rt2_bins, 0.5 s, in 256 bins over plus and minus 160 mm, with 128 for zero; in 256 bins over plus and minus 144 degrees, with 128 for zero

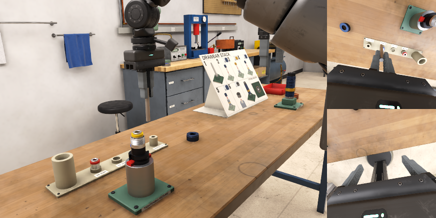R 330 -121 1072, 0 0 -100, 0 -100 0, 110. L 568 161 1001, 1 0 -100, 2 100 0, 11. Base. Camera 46 660 1154, 65 -71 -27, -74 -67 -4

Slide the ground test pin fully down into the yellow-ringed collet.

0 128 128 128 128 128 128 0 75 195 166 128 128 143 255 128 128 128
